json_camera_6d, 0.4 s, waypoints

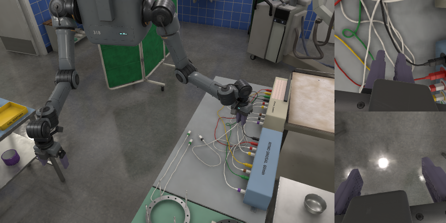R -495 229 1141, 3 76 65, -98 -10 16, 94. L 381 50 1332, 15 75 64, 67 40 -63, 18. Base. Camera 996, -3 -76 -65
{"right": {"position": [-0.495, 0.229, 1.141], "rotation": [-0.189, 0.638, -0.746, -0.981, -0.099, 0.164], "gripper": 0.094}, "left": {"position": [0.381, 0.050, 1.332], "rotation": [0.729, -0.526, 0.438, 0.667, 0.401, -0.628], "gripper": 0.018}, "base": [0.000, 0.000, 0.000]}

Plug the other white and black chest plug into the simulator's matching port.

{"right": {"position": [-0.495, 0.229, 1.141], "rotation": [-0.190, 0.638, -0.746, -0.981, -0.099, 0.165], "gripper": 0.094}, "left": {"position": [0.338, 0.069, 1.311], "rotation": [0.371, -0.661, 0.652, 0.916, 0.147, -0.373], "gripper": 0.018}, "base": [0.000, 0.000, 0.000]}
